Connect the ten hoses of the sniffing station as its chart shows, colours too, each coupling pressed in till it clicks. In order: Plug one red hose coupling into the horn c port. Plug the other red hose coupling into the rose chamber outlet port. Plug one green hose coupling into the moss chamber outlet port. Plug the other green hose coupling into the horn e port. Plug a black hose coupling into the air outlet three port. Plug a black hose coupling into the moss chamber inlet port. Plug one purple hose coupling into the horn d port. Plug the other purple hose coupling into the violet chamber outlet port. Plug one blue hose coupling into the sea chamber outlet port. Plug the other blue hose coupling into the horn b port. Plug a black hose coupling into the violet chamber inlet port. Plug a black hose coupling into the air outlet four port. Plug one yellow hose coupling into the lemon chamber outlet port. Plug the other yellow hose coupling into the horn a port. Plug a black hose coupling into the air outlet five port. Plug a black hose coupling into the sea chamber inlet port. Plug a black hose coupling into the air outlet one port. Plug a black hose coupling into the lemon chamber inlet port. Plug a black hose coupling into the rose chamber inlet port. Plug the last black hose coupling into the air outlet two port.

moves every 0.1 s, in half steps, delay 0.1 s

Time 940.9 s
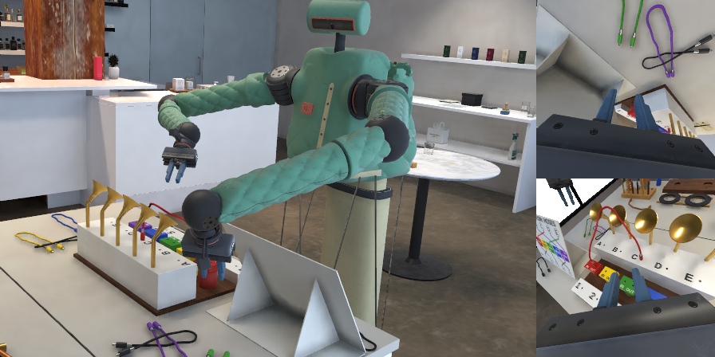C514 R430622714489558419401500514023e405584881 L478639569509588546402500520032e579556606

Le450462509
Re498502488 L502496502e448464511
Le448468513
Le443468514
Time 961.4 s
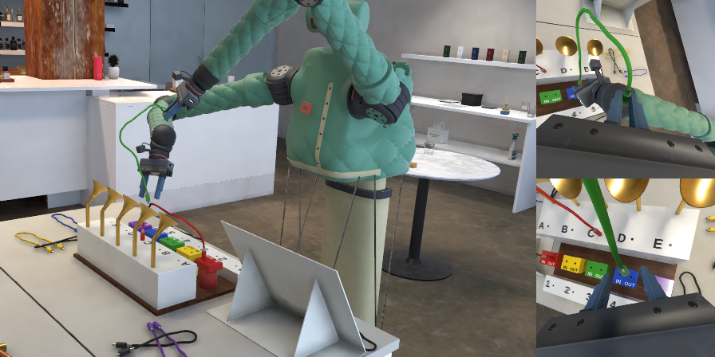C514 R410640720488587451408509538050e401584871 L418573742432572509475465590012e531464662

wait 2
R502496500
hold
R502498498500500500460
R504498499500500500460
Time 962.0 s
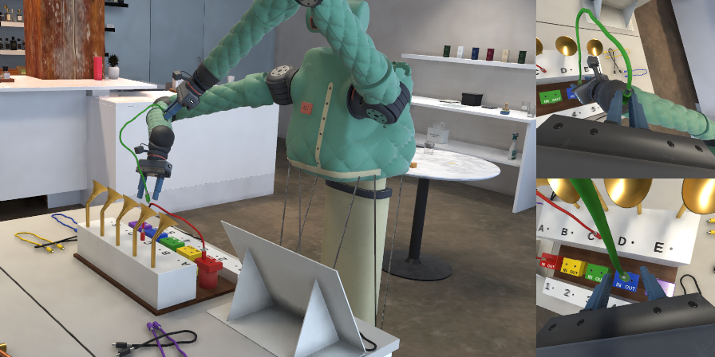C514 R409640718488587451408509538050e400584870 L418573742432572509475465590012e531464662

R504496501500500500460
R504496501500500500460
R502496500500500500479
hold
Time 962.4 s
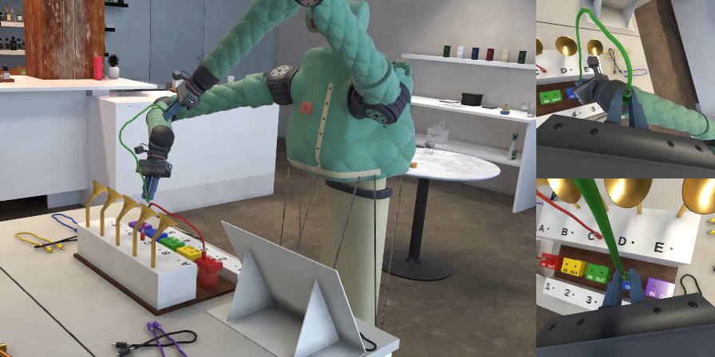C514 R409640718488587451408509538013e400584870 L418573742432572509475465590012e531464662

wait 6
R504498501
hold
hold
hold
hold
hold
R497498504500502502500 L505504497496500501500
R489498509497506504500 L505512491492500501500e484504512
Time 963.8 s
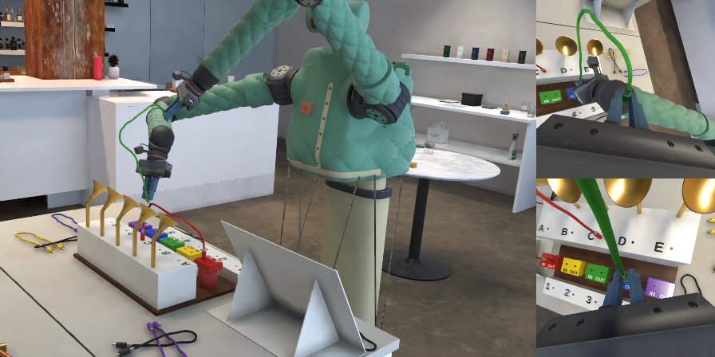C514 R409640718488587451408509538012e401584870 L418573742432572509475465590012e531464662

R476500515497510508500 L508524483488500500500e480506513
R465502519495514509500 L510534475482502501500e476510513
R450504525494518513500 L511554463474502500500e466516515
R439506530492522515500 L515566454468502500500e458520524
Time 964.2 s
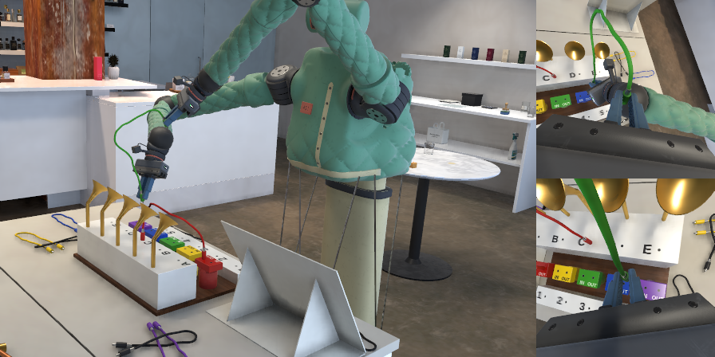C514 R403641721480584450411506545012e402584873 L419580738431573502476475594012e529465663

R434508525492522515500 L515574448464502499500e454520528
R441514516492520513500 L517574448464502499500e451522534
R445518500495516509500 L517574450464500497500e446524539
R451526487495512507500 L517572450464500497500e446526541
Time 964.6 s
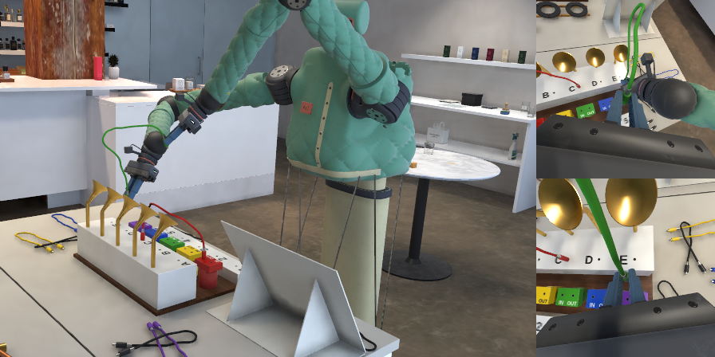C514 R389644726465579450418500558012e404584878 L422595728432572485478499597012e522467668

R459530474 L517572450464500495500e444528543
R470534468 L517570450464502495500e444546523
R478528471 L514558458470500496500e454560498
R485522476 L513546465478500497500e465554493
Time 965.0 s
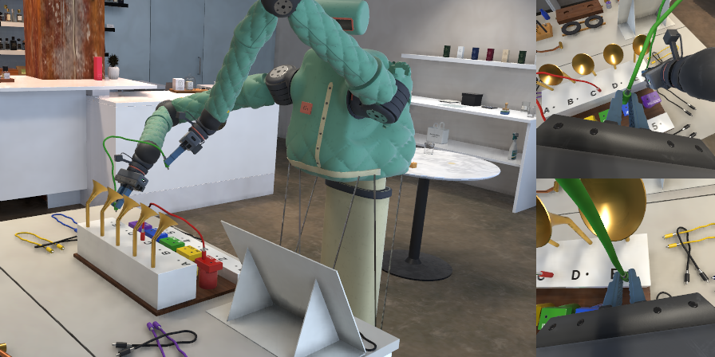C514 R381651721461577450421499561012e403588874 L424610718434568469479524595012e513472674

R492512485 L511530479484500498500e474540496
R497506492 L510516489490500499500e481534491
L506504497e489526490
L504500499498500500500e493516495
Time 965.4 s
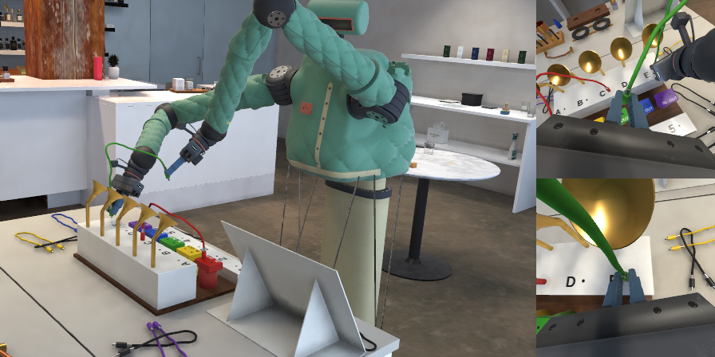C514 R379654718461577450421499561012e403591870 L426616714435566462480533592012e508480673

L502498500
hold
R502498498
hold
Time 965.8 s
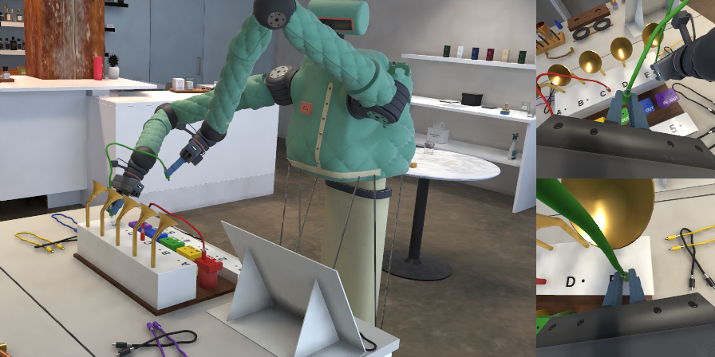C514 R379654718461577450421499561012e403591870 L425617714435566462480534592012e508481672

hold
hold
R502496498
hold
hold
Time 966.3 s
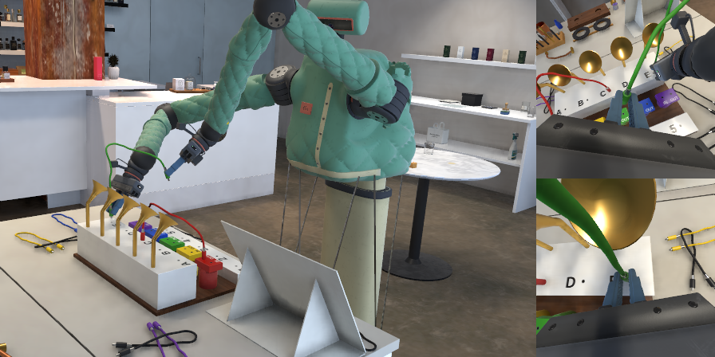C514 R379654717461577450421499561012e403591870 L425617714435566462480534592012e508481672

R504498501
hold
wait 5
R504500501
R504502503498500502500
